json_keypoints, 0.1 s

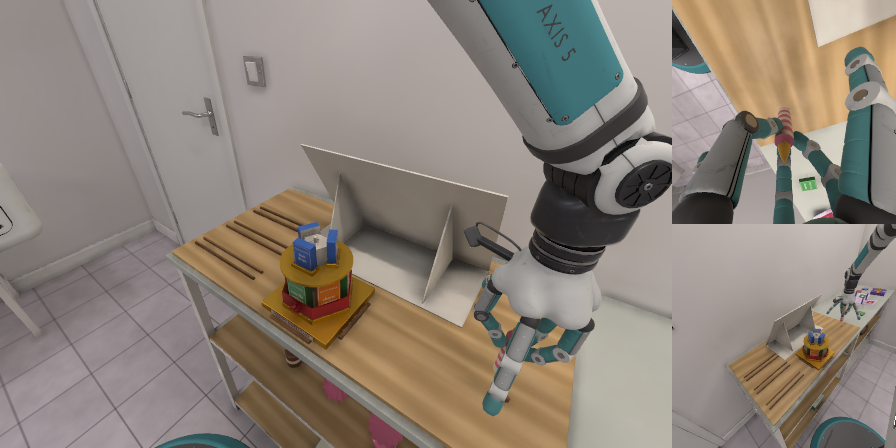R 440 -535 139, 0 0 -100, 16 -99 0, 15, tips 0 -17 146, 98 -32 140, 9 12 146, -8 11 146, -98 -32 140. Base. Camera 107 -462 497, 71 44 -55, 52 -86 -2
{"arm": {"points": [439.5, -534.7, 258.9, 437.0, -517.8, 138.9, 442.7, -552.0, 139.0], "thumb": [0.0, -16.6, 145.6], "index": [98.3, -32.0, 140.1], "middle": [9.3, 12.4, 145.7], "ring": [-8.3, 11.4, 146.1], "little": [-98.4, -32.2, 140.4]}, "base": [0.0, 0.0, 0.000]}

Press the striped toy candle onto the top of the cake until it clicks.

{"arm": {"points": [440.9, -500.2, 299.8, 439.2, -489.9, 179.8, 442.6, -509.9, 179.8], "thumb": [0.0, 6.1, 130.8], "index": [91.2, -29.9, 144.1], "middle": [-2.7, -3.5, 133.0], "ring": [3.6, -5.6, 133.2], "little": [-92.3, -30.2, 143.9]}, "base": [0.2, 0.0, 0.000]}
